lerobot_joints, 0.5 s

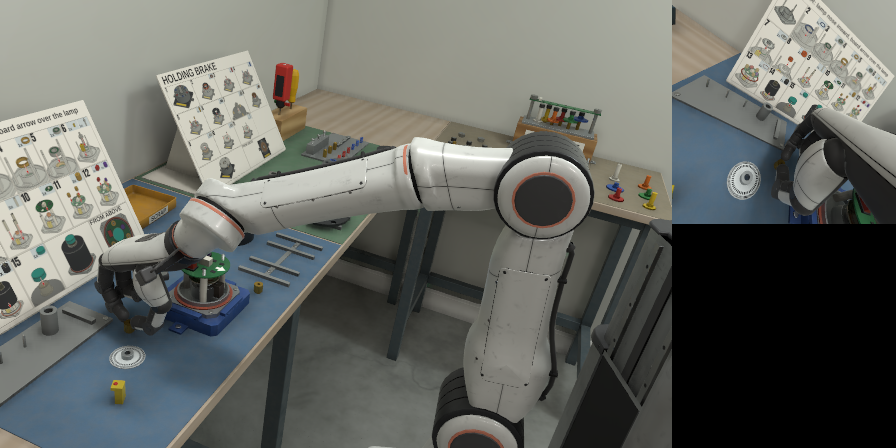R joints 17 -3 119 -32 30 26, 587 -181 865, 6 -4 -100, 84 -54 7, 1, tips 24 50 155, 26 80 158, 10 64 89, -14 61 80, -31 59 73. Torso joints 315. Base. Camera 355 604 1489, -8 -89 -45, -99 2 14
{"j1.pos": 16.8, "j2.pos": -3.4, "j3.pos": 119.4, "j4.pos": -31.9, "j5.pos": 29.9, "j6.pos": 26.4, "grip.pos": 1, "thumb_x.pos": 24.0, "thumb_y.pos": 49.6, "thumb_z.pos": 155.0, "index_x.pos": 26.1, "index_y.pos": 80.3, "index_z.pos": 157.5, "middle_x.pos": 9.6, "middle_y.pos": 63.5, "middle_z.pos": 89.3, "ring_x.pos": -14.1, "ring_y.pos": 61.3, "ring_z.pos": 79.9, "little_x.pos": -31.2, "little_y.pos": 59.0, "little_z.pos": 72.6, "t1.pos": 315.1, "forward.pos": 0.0, "left.pos": 0.0, "turn_left.pos": 0.0}

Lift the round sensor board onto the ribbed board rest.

{"j1.pos": 16.8, "j2.pos": -3.4, "j3.pos": 119.4, "j4.pos": -31.9, "j5.pos": 29.9, "j6.pos": 26.5, "grip.pos": 6, "thumb_x.pos": 23.9, "thumb_y.pos": 46.1, "thumb_z.pos": 155.0, "index_x.pos": 25.1, "index_y.pos": 86.6, "index_z.pos": 157.5, "middle_x.pos": 9.1, "middle_y.pos": 62.5, "middle_z.pos": 96.8, "ring_x.pos": -14.1, "ring_y.pos": 59.8, "ring_z.pos": 86.0, "little_x.pos": -30.7, "little_y.pos": 57.0, "little_z.pos": 77.2, "t1.pos": 315.1, "forward.pos": -0.1, "left.pos": -0.1, "turn_left.pos": 0.0}
